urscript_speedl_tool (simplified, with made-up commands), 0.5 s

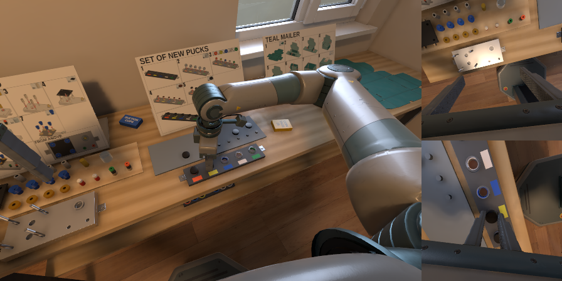R -2 524 346, 0 100 0, -7 0 -100, 28. L -380 301 154, 0 100 0, 96 0 30, 128. Camera 1316, 0 76 65, 100 0 0

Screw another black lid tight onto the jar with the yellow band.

right: speedl(in_tool([-0.006, 0.004, 0.006, 0.01, 0.00, 1.85]), a=5)
right: rq_move(222)
left: speedl(in_tool([0.000, 0.001, 0.000, 0.00, 0.00, 0.00]), a=5)
left: rq_move(0)
